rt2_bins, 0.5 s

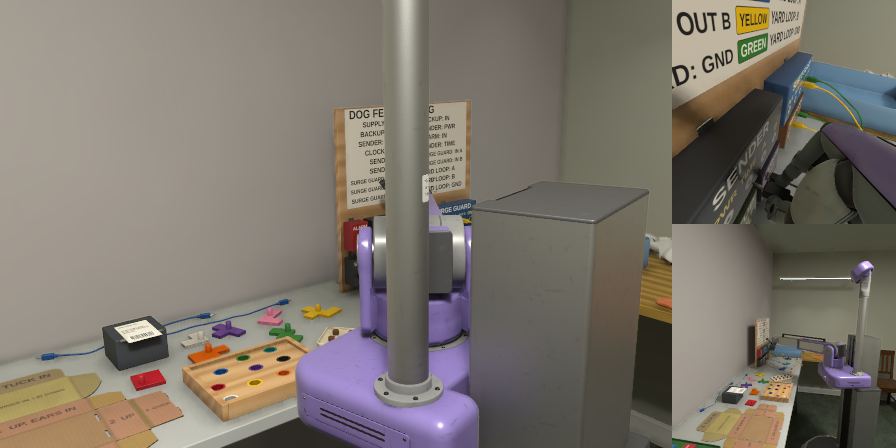R 566 -732 168, 48 -9 -87, -25 -97 -4, 0, tips 16 37 122, 16 60 122, 7 33 72, -8 29 65, -18 31 57. Base. Camera -450 776 626, 63 -74 -22, -76 -64 -3

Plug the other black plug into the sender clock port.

0 135 127 128 128 129 124 255 128 128 128 128 128 128 128 128 128 128 128 128 128 128 128 128 128 128
